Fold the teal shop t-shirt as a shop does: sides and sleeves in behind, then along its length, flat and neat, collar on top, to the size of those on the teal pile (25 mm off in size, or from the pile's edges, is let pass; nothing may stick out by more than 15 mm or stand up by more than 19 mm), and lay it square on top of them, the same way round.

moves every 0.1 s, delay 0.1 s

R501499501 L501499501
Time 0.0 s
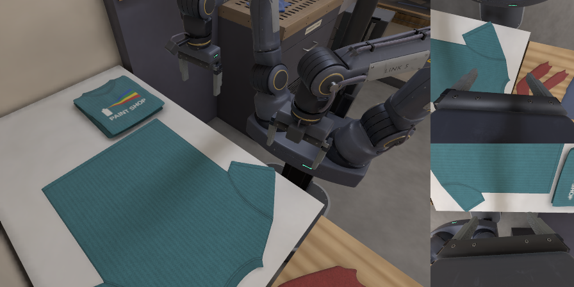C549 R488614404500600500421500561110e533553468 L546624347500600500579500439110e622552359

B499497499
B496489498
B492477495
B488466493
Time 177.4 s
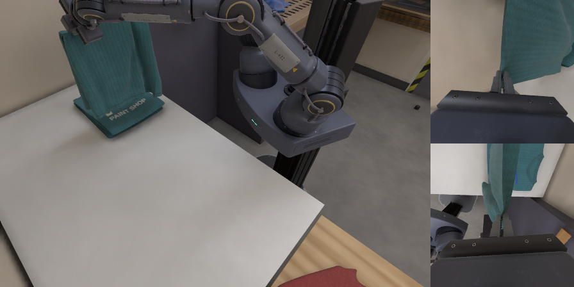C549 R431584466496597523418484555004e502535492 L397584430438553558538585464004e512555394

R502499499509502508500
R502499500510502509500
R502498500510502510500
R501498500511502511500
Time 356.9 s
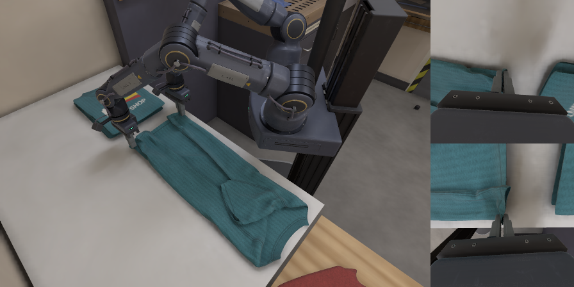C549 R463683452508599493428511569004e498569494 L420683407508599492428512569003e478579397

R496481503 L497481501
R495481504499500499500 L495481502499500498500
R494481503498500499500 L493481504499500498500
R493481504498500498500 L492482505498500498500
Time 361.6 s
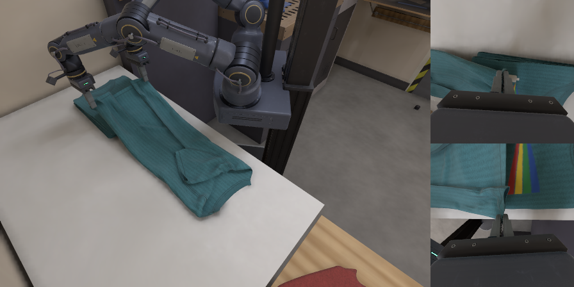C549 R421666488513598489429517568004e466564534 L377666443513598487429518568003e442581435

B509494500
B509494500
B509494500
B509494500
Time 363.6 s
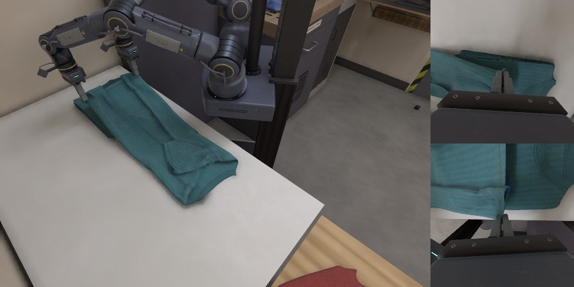C549 R409666499513598489428517568004e454564545 L365666454513598487429518568003e430581446

hold
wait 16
R501499500
R501499499 L502499498 B500500498
R502499497500499500500 L503499496500499500500 B500501496
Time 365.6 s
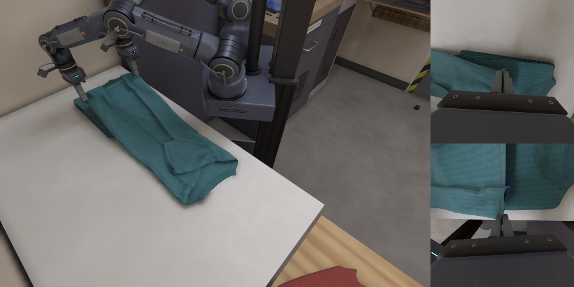C549 R409666498513598489429517568004e454564545 L365666453513598487429518568003e430581446

R502499496 L504499494 B501501494
R502499494500498500500 L505499491500498500500 B501501492
R502500493500498500500 L505499489500498500500 B501502490
R502500492500497500500 L507499488500497500500 B502503487
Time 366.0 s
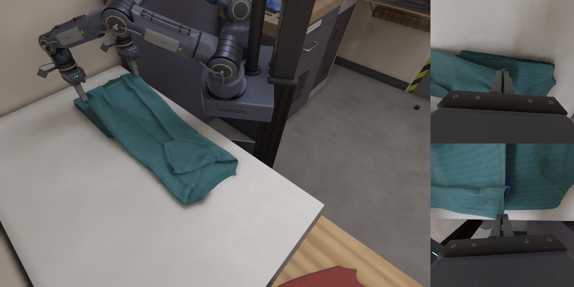C549 R409666498513598489428517568004e454564544 L365666453513598488428518568003e430579445

R502499490500497500500 L507498486500497500500 B502503486
R502499489500497500500 L507499485500497500500 B502502484
R503499488500497500500 L509499483499496500500 B502502482
R504499487499496500500 L510499482499496500500 B503503481
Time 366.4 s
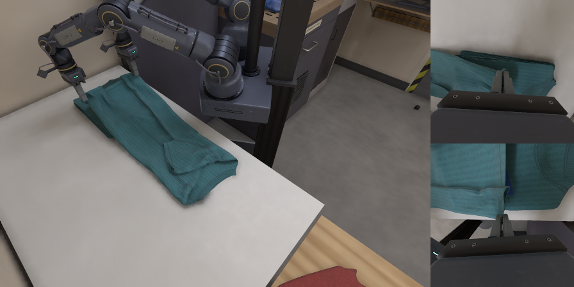C549 R409666498513598489428517568004e455565544 L365666453513598488428518568003e428576445

R503499486499496500500 L510499480500496500500 B503504480
R503499485500496500500 L510499478500496500500 B503504479
R504500485500496500500 L510499478500496500500 B502504478
R504500485500495500500 L511499478500495500500 B503504477
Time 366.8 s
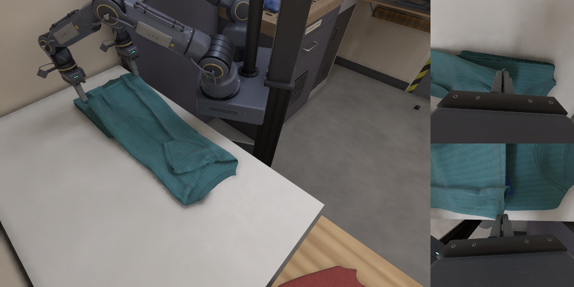C549 R409666498513598489428518568004e456566543 L365666453513598487428518568003e426572444

R503499485500495500500 L512498477500495500500 B503504476
R503499483500495501500 L512499476500495500500 B503504475
R504499484500495500500 L511499477500495500500 B503504476
R504499484500495500500 L511498477499495500500 B503504476
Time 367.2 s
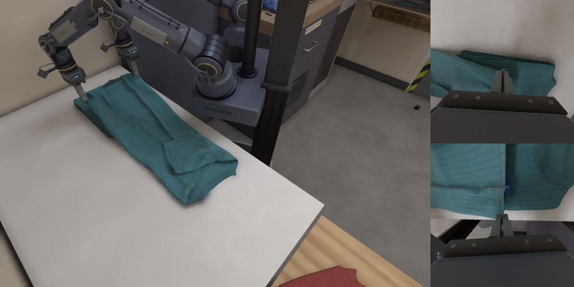C549 R409666498513599489428517568004e457567543 L365666453513598488428518568003e424567444

R503499484500495500500 L511499477499495500500 B503504476
R504499485500496500500 L512499478500496500500 B503504476
R504499484500496500500 L511499477500496500500 B503504477
R503499485499496500500 L511499478500495500500 B503504478
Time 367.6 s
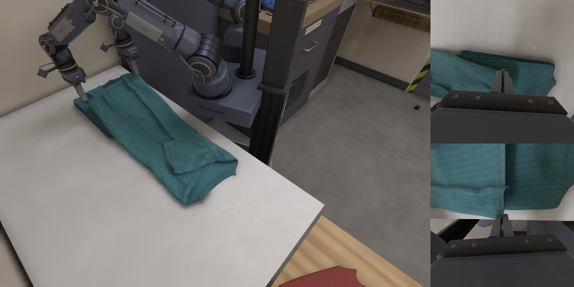C549 R409666499513598489429517568004e458568542 L365666453513598487429518568003e421564445

R503499486499496500500 L510499480500495500500 B503504479
R504499486500496500500 L510498481500496500500 B503503479
R504500487500496500500 L509499482500497500500 B502503481
R503499489500496501500 L509499483500497500500 B502503482
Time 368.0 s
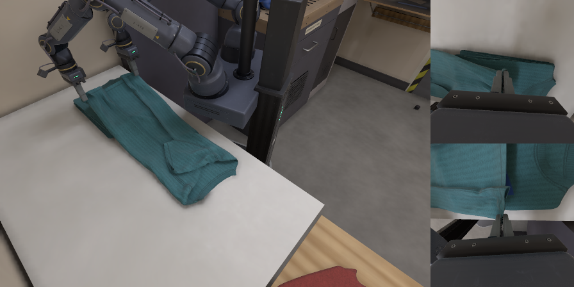C549 R409666498514598489429518568004e460570541 L365666453513598487428518568003e419561445

R503499490500497501500 L508498485500497500500 B502503484
R503499491500497500500 L507499487499497500500 B502502486
R502499493 L506499489499497500500 B502502488
R502499494500498500500 L505499491500498500500 B501502490
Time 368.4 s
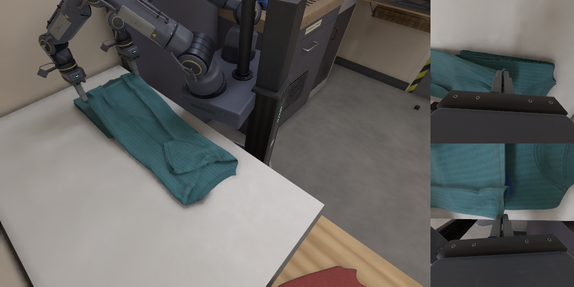C549 R409666499513598489428517568004e461570541 L365666454513598487429518568003e417558446

R502500494 L504499492 B501502492
R502500495500499500500 L504499494500499500500 B501501494
R502499498 L503498496 B501500496
hold
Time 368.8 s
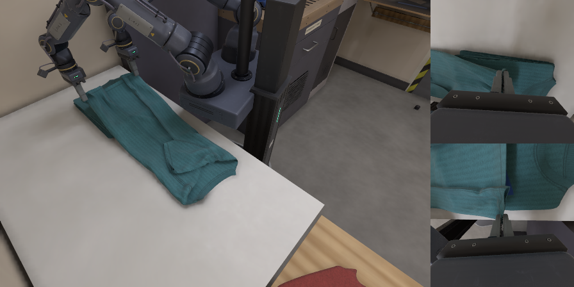C549 R409666499513598489429517568004e461570540 L365666454513598487429518568003e416558447

hold
hold
hold
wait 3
R498501503 L498500503
